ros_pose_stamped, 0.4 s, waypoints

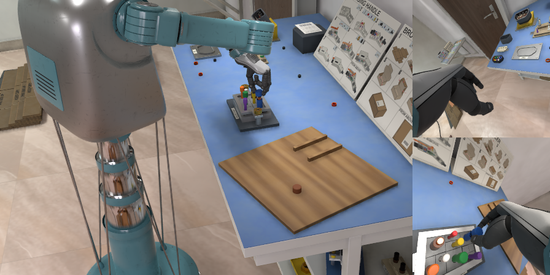R 450 -209 104, 0 0 -100, 27 -96 0, 10, tips 16 29 124, 16 63 125, 6 44 65. L 378 499 247, 0 0 -100, -87 -50 0, 26, tips 15 -18 124, 15 -75 125, 7 -43 74. Base. Camera -668 -1409 949, 51 69 -52, 77 -63 -8
right_pose: {position: {x: 0.4499, y: -0.2094, z: 0.1045}, orientation: {x: -0.991, y: -0.135, z: -0.001, w: 0.001}}
right_gripper: {position: 0.0098}
right_thumb: {thumb_x: 0.0162, thumb_y: 0.0288, thumb_z: 0.1245}
right_index: {index_x: 0.0158, index_y: 0.0630, index_z: 0.1250}
right_middle: {middle_x: 0.0065, middle_y: 0.0443, middle_z: 0.0646}
left_pose: {position: {x: 0.3784, y: 0.4985, z: 0.2474}, orientation: {x: 0.865, y: -0.501, z: 0.001, w: 0.000}}
left_gripper: {position: 0.0262}
left_thumb: {thumb_x: 0.0147, thumb_y: -0.0181, thumb_z: 0.1242}
left_index: {index_x: 0.0149, index_y: -0.0751, index_z: 0.1253}
left_middle: {middle_x: 0.0066, middle_y: -0.0433, middle_z: 0.0744}
base: {forward: 0.0000, left: 0.0000, turn_left: 0.000}

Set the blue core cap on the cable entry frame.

right_pose: {position: {x: 0.4495, y: -0.2097, z: 0.0898}, orientation: {x: -0.991, y: -0.135, z: -0.001, w: 0.001}}
right_gripper: {position: 0.0000}
right_thumb: {thumb_x: 0.0160, thumb_y: 0.0354, thumb_z: 0.1230}
right_index: {index_x: 0.0160, index_y: 0.0583, index_z: 0.1237}
right_middle: {middle_x: 0.0064, middle_y: 0.0444, middle_z: 0.0646}
left_pose: {position: {x: 0.3784, y: 0.4985, z: 0.2476}, orientation: {x: 0.866, y: -0.501, z: 0.000, w: 0.000}}
